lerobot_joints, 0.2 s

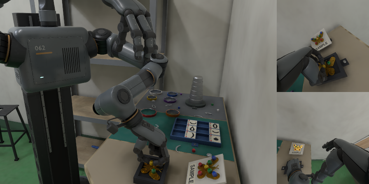R joints 101 43 -55 78 -109 95 -126, 585 17 372, 0 0 -100, 100 0 0, 96, tips 17 -13 122, 29 106 123, 6 107 125, -18 107 121. L joints 66 37 -77 99 41 -101 120, 600 78 32, 0 0 -100, -70 -71 0, 0, tips 17 -34 108, 25 -57 109, 6 -45 67, -13 -42 60. Torso joints 634. Base. Camera 972 -286 440, -73 60 -33, 63 77 1
{"right_j1.pos": 100.6, "right_j2.pos": 42.7, "right_j3.pos": -55.5, "right_j4.pos": 78.5, "right_j5.pos": -109.3, "right_j6.pos": 95.1, "right_j7.pos": -126.2, "right_grip.pos": 100, "right_thumb_x.pos": 16.9, "right_thumb_y.pos": -12.7, "right_thumb_z.pos": 121.9, "right_index_x.pos": 29.1, "right_index_y.pos": 106.0, "right_index_z.pos": 123.5, "right_middle_x.pos": 5.6, "right_middle_y.pos": 107.0, "right_middle_z.pos": 124.6, "right_ring_x.pos": -18.0, "right_ring_y.pos": 106.8, "right_ring_z.pos": 121.1, "left_j1.pos": 65.6, "left_j2.pos": 37.4, "left_j3.pos": -76.5, "left_j4.pos": 99.4, "left_j5.pos": 40.6, "left_j6.pos": -100.6, "left_j7.pos": 119.9, "left_grip.pos": 0, "left_thumb_x.pos": 17.3, "left_thumb_y.pos": -33.9, "left_thumb_z.pos": 107.6, "left_index_x.pos": 24.9, "left_index_y.pos": -57.0, "left_index_z.pos": 108.9, "left_middle_x.pos": 5.6, "left_middle_y.pos": -44.6, "left_middle_z.pos": 66.8, "left_ring_x.pos": -13.4, "left_ring_y.pos": -41.7, "left_ring_z.pos": 59.6, "t1.pos": 634.5, "forward.pos": 0.0, "left.pos": 0.0, "turn_left.pos": 0.0}

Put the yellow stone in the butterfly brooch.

{"right_j1.pos": 100.6, "right_j2.pos": 42.7, "right_j3.pos": -55.5, "right_j4.pos": 78.5, "right_j5.pos": -109.3, "right_j6.pos": 95.1, "right_j7.pos": -126.2, "right_grip.pos": 100, "right_thumb_x.pos": 16.8, "right_thumb_y.pos": -12.7, "right_thumb_z.pos": 121.9, "right_index_x.pos": 29.1, "right_index_y.pos": 105.9, "right_index_z.pos": 123.5, "right_middle_x.pos": 5.6, "right_middle_y.pos": 107.0, "right_middle_z.pos": 124.6, "right_ring_x.pos": -18.0, "right_ring_y.pos": 106.8, "right_ring_z.pos": 121.1, "left_j1.pos": 65.2, "left_j2.pos": 37.7, "left_j3.pos": -76.7, "left_j4.pos": 99.4, "left_j5.pos": 40.3, "left_j6.pos": -100.2, "left_j7.pos": 119.9, "left_grip.pos": 0, "left_thumb_x.pos": 18.3, "left_thumb_y.pos": -37.1, "left_thumb_z.pos": 106.4, "left_index_x.pos": 24.8, "left_index_y.pos": -53.9, "left_index_z.pos": 107.0, "left_middle_x.pos": 5.6, "left_middle_y.pos": -44.6, "left_middle_z.pos": 66.9, "left_ring_x.pos": -13.5, "left_ring_y.pos": -41.7, "left_ring_z.pos": 59.7, "t1.pos": 634.5, "forward.pos": 0.0, "left.pos": 0.0, "turn_left.pos": 0.0}
